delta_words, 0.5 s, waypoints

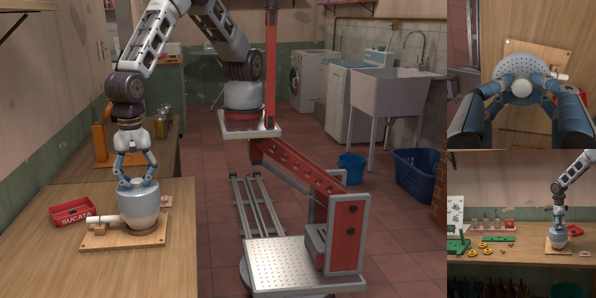R -246 414 887, 0 100 0, -96 0 -29, 29, tips 18 -21 147, 18 24 147, -18 22 147, -18 -23 147. Camera 577, -1 35 94, 100 3 0

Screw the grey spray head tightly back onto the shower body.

R right 0 cw 1 close 28t500513496i500480495m500482494r500519494
